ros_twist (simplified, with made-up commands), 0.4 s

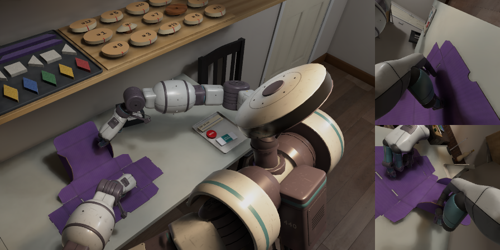R 773 61 930, 39 2 -92, -8 100 -1, 0, tips 23 46 134, 28 65 134, 9 56 78. L 596 145 820, 49 3 -87, -8 100 -1, 52, tips 17 -8 152, 20 -105 154, 9 -54 86. Base. Camera -151 662 2087, 45 -56 -69, -73 -67 7

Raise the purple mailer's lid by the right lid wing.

right_twist: {linear: {x: -0.176, y: 0.017, z: 0.040}, angular: {x: -0.05, y: -0.55, z: 0.00}}
right_gripper: {position: 0.000}
right_thumb: {thumb_x: 0.004, thumb_y: 0.003, thumb_z: -0.002}
right_index: {index_x: 0.001, index_y: 0.000, index_z: -0.003}
right_middle: {middle_x: 0.000, middle_y: 0.002, middle_z: 0.000}
left_twist: {linear: {x: 0.000, y: 0.000, z: 0.000}, angular: {x: 0.00, y: 0.00, z: 0.00}}
left_gripper: {position: 0.048}
left_thumb: {thumb_x: 0.000, thumb_y: 0.000, thumb_z: 0.000}
left_index: {index_x: 0.000, index_y: -0.003, index_z: 0.000}
left_middle: {middle_x: 0.000, middle_y: 0.002, middle_z: 0.008}
cmd_vel: {linear: {x: 0.000, y: 0.000}, angular: {z: 0.000}}
